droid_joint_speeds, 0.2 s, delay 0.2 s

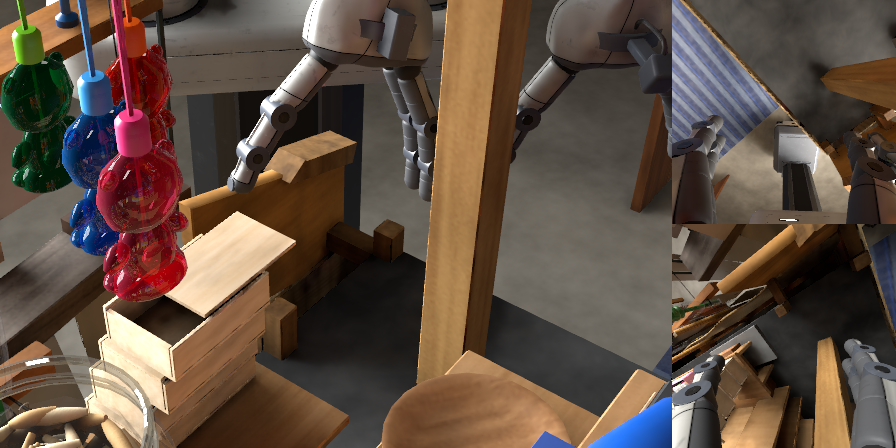R joints -20 115 244 -18 -104 -92, 681 -20 178, 25 -22 -94, -24 93 -28, 126, tips 0 -75 146, 12 74 147, -12 74 147. L joints 0 115 276 0 -115 90, 684 170 179, 0 0 -100, 0 -100 0, 126, tips 0 75 145, 12 -74 147, -12 -74 147. Torso joints 544. Camera 1332 -117 665, -77 11 -63, 14 99 1

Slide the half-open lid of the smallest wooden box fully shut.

[-0.12, 0.01, -0.067, -0.39, 0.38, -0.39, 0.00, 0.000, 0.000, 0.000, 0.000, 0.000, 0.000, 0.000, 0.000, 0.000, 0.00, 0.00, 0.000, 0.00, 0.00, 0.00, 0.00, 0.000, 0.000, 0.000, 0.000, 0.000, 0.000, 0.000, 0.000, 0.000, 0.000]
